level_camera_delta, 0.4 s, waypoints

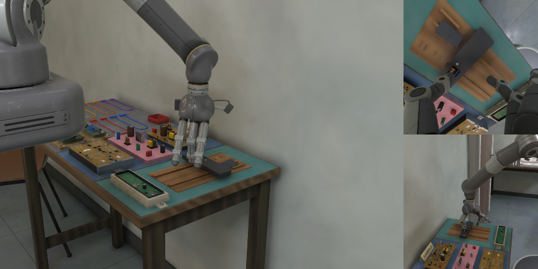R -12 456 1175, -3 100 -1, -18 -2 -98, 72, tips 0 -48 176, 30 124 157, 0 47 178, -30 125 157. Base. Camera 521, 0 33 95, 100 -1 0

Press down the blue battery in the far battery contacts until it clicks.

R500508500500500500499t500500500i500500500m500500500r500499501 B500500500
